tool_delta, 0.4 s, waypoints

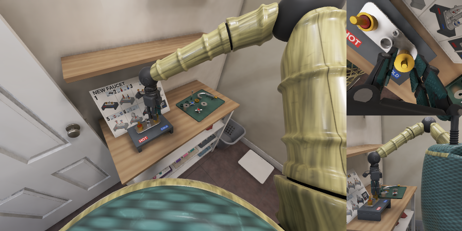R -107 477 476, 0 100 0, 42 0 91, 36. Base. Head 3 46. Camera 616, 0 72 70, 100 0 0

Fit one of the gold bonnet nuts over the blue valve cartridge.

R500500509500500500489 B500500500
